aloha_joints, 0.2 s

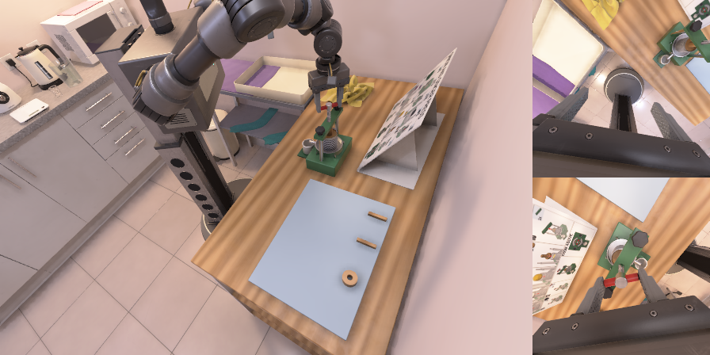R joints 125 12 -127 98 -57 30 -111, 538 -134 246, 0 0 -100, -97 -25 0, 57. L joints 134 21 -86 121 -84 45 -166, 367 121 413, 0 0 -100, 0 -100 0, 110. Torso joints 714. Camera 484 -844 766, -19 63 -76, 98 7 -19
[2.332, 0.370, -1.498, 2.115, -1.465, 0.785, -2.896, 1.00, 2.174, 0.201, -2.217, 1.706, -0.994, 0.520, -1.932, 0.52, 0.714]

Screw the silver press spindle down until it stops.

[2.332, 0.369, -1.498, 2.114, -1.465, 0.785, -2.896, 1.00, 2.159, 0.211, -2.189, 1.701, -1.027, 0.511, -1.753, 0.45, 0.714]
